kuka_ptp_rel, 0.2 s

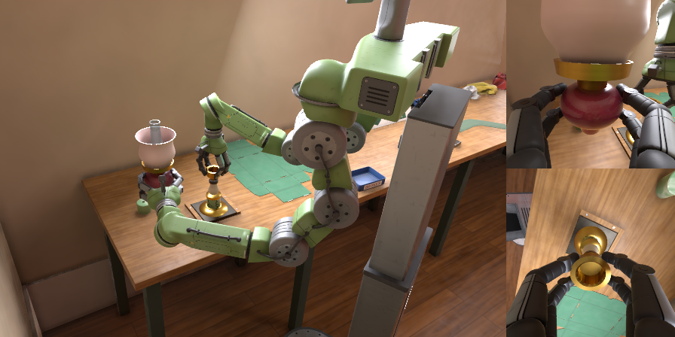R joints -15 18 32 63 119 148 134, 567 -72 175, 0 0 -100, 100 1 0, 32, tips 18 -24 147, 18 24 147, -18 25 147, -18 -25 147. L joints 23 -20 41 73 109 -73 24, 593 174 263, 78 -63 1, -63 -78 0, 71, tips 19 45 147, 18 -43 147, -18 -41 147, -18 43 147. Torso joints 776. Base. Camera -204 954 972, 44 -74 -52, -84 -53 5

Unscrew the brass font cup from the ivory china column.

R: PTP_REL {A1 0.27, A2 -0.83, A3 1.28, A4 -0.50, A5 0.94, A6 -0.51, A7 -6.77}
R: GRIP(13.8)
R: SET_thumb({thumb_x 0.0, thumb_y 12.4, thumb_z -5.7})
R: SET_index({index_x 0.0, index_y -17.7, index_z -7.7})
R: SET_middle({middle_x 0.0, middle_y -17.5, middle_z -7.0})
R: SET_ring({ring_x 0.0, ring_y 17.8, ring_z -7.8})
L: GRIP(56.6)
